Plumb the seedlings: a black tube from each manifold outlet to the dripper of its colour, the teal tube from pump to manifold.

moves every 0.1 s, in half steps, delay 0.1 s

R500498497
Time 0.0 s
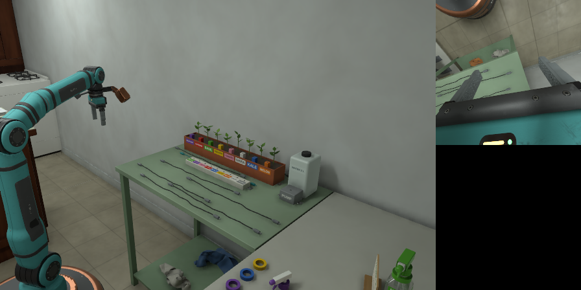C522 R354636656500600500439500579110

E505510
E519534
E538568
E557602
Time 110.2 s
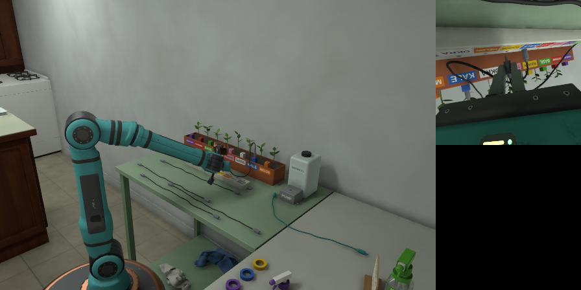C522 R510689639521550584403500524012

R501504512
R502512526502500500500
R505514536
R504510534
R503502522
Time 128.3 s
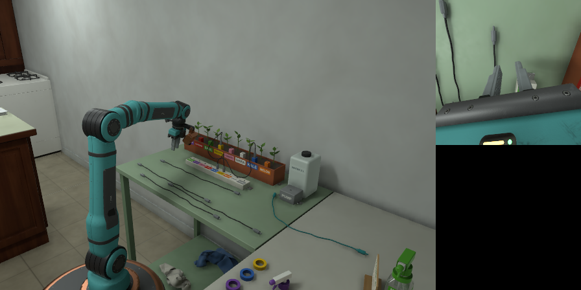C522 R441685688479597512547500588027

R422524506523532535500
R437520503518524527500
R456516500512518516500
R474508500507510509500
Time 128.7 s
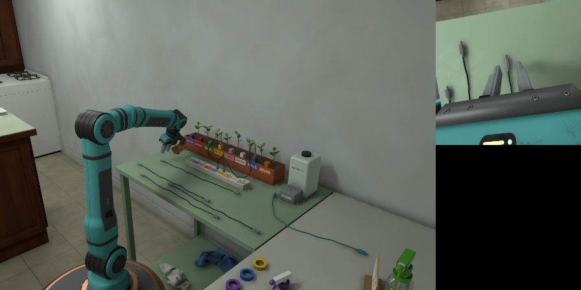C522 R427689689463588529563500578027

hold
hold
hold
hold
R500520497500498500500
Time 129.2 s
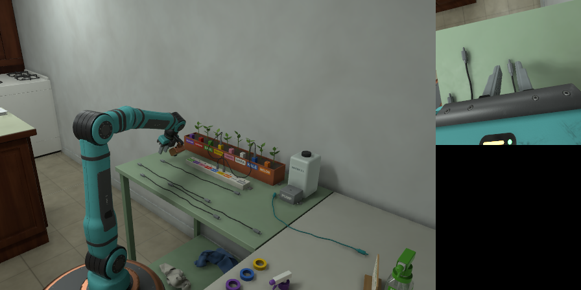C522 R425690689462586532565500576027

R500542497500494500500
R500558497
R500554497502496499500
R499544496
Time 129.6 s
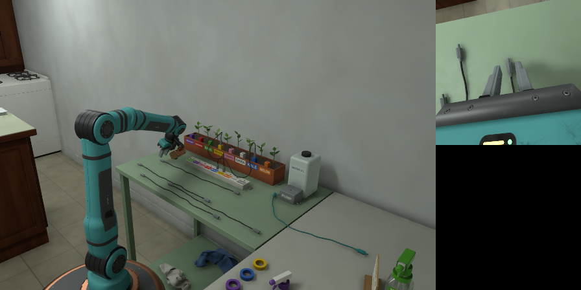C522 R425697689461586531563500578027

R500532497
R500518497
R500508497
hold
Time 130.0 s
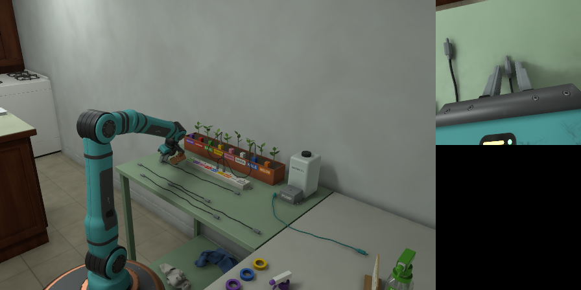C522 R425704689461586532563500578027

R499498498
hold
R499496498500500500473
hold
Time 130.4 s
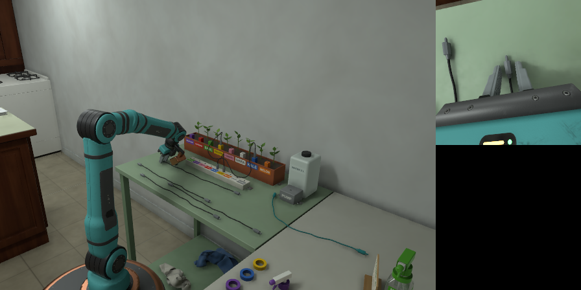C522 R425704689461587532563500578027

hold
hold
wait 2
R503484497497498497500
R505470496495496494500
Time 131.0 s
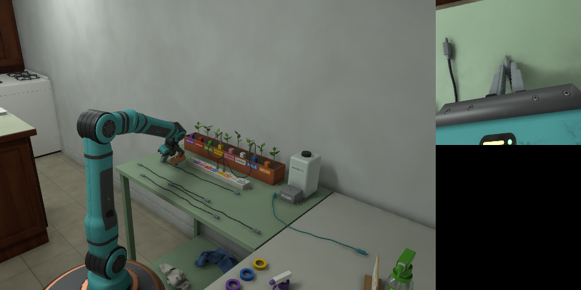C522 R425704689461587531563500578012

R512458496487490484500
R518456494481482472500
R531454494474476459500
R540456491470472450500
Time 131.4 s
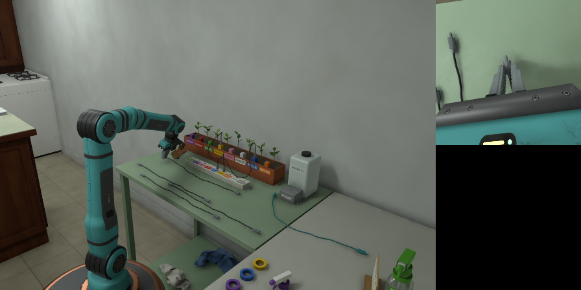C522 R428697688470593521556500583012

R543462489468470444500
R547468489470468441500
R546474489473468440500
R548476489476468438500
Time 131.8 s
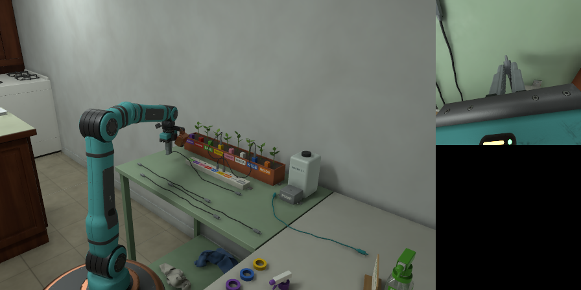C522 R436691687502600500540500592012

R547480488481468437500
R547482488484468436500
R549484490487468435500
R552486492489468435500
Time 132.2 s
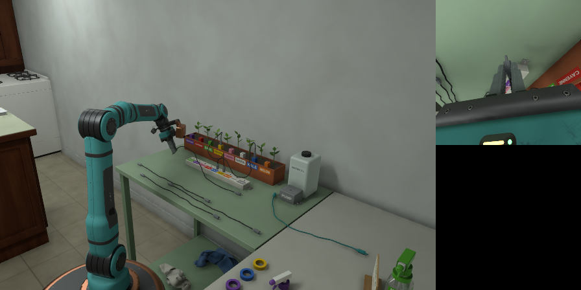C522 R445687685540591492520500598012

R555490492492468434500
R557494490496468436500
R555500492499470442500
R552506494502474450500
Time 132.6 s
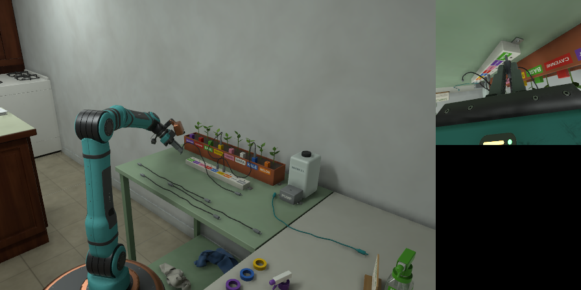C522 R455686684574568499501500600012

R544512499503482464500
R536512500501488478500
R522508498
hold
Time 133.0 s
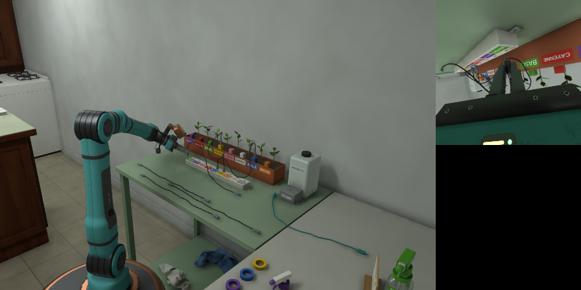C522 R462688684586551509490500599012

hold
R500498498
hold
hold
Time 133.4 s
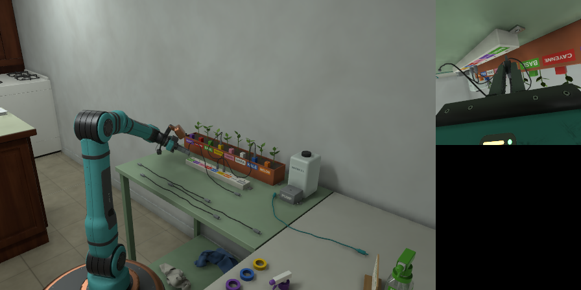C522 R463688684586550509489501599012

hold
hold
hold
hold
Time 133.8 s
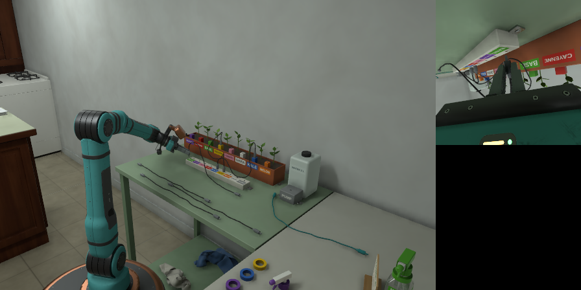C522 R463688684586550509489501599012

hold
hold
hold
R510504499502500498500
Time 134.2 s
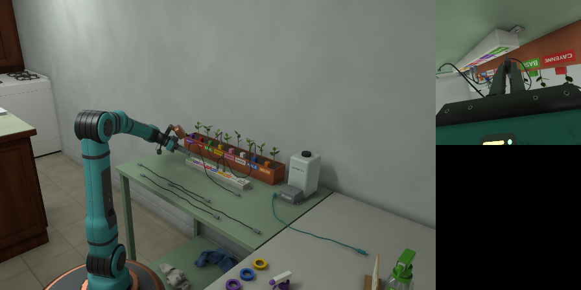C522 R463688684586550509489501599012

R524510501502500496500
R532512501
R532508501
R522502498
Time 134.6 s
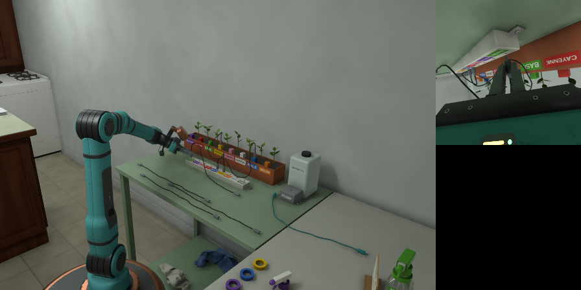C522 R467691685587549509489500599012

R514500500
R504502498
R500506498
R500510498
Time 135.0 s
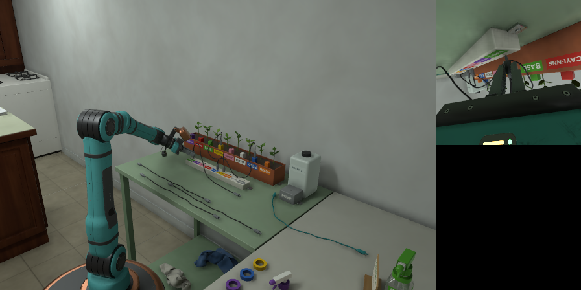C522 R470691685587549509489500599012

R500514498
R502518498500500502500
R502524498
R504530498499500506500
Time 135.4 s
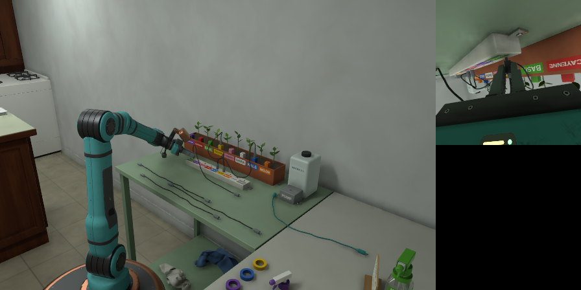C522 R470693685587548509490500599012

R504534498
R506534499497500508500
hold
hold
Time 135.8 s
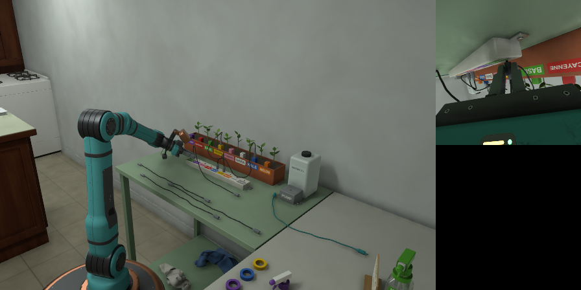C522 R470695685587548509490499599012

hold
hold
R500508498500500504500
R500496498500500502500
R498492498500500500500
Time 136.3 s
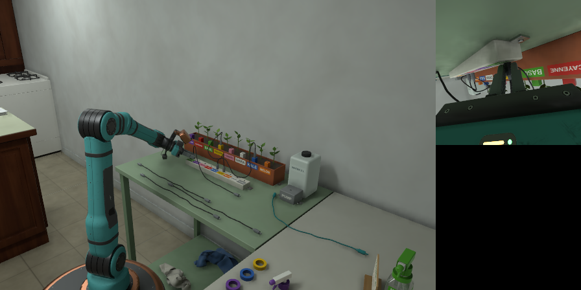C522 R470695685587549509490500599012

hold
hold
hold
R498492498502500498512
R496492498
